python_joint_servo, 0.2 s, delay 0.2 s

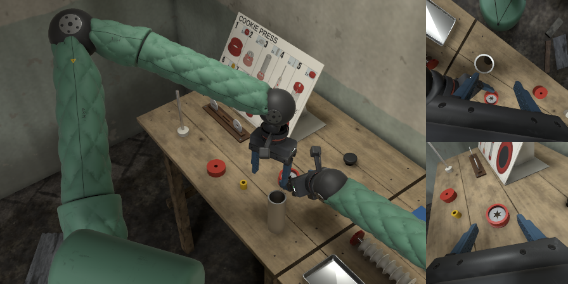R joints 99 13 -103 105 -103 29 -156, 677 318 61, 15 75 -65, 98 -20 0, 84. L joints -25 129 31 127 126 -72 71, 561 298 173, -13 -6 -99, -39 92 0, 76. Torso joints 485. Base. Camera 34 -368 1117, 35 63 -69, 84 -54 -7
right.servo_j([1.730, 0.227, -1.805, 1.827, -1.800, 0.500, -2.728])
right.gripper.move(0.084)
left.servo_j([-0.442, 2.253, 0.537, 2.213, 2.204, -1.254, 1.240])
left.gripper.move(0.076)
torso.move(0.485)
base.move(0.000, 0.000, 0.000)

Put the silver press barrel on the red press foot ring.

right.servo_j([1.730, 0.224, -1.805, 1.826, -1.800, 0.502, -2.727])
left.servo_j([-0.444, 2.313, 0.576, 2.300, 2.098, -1.154, 1.313])
